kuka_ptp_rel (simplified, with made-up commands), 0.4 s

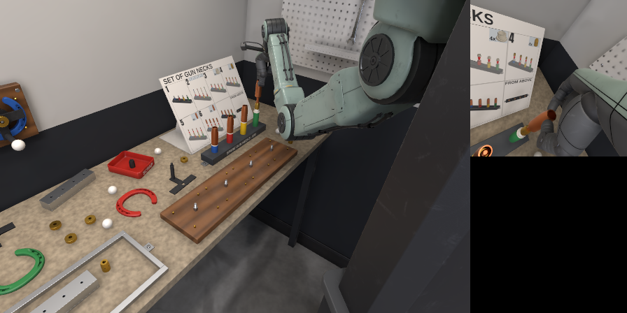R joints -4 44 83 -8 -91 10, 808 43 218, 0 0 -100, 99 -15 0, 7, tips 22 37 129, 24 73 131, 8 54 76, -14 51 68. Torso joints 680. Base. Camera -289 299 644, 81 -13 -57, -12 -99 5

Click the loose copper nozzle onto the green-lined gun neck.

PTP_REL {A1 0.12, A2 -2.27, A3 -1.60, A4 0.07, A5 3.87, A6 0.41}
GRIP(0.0)
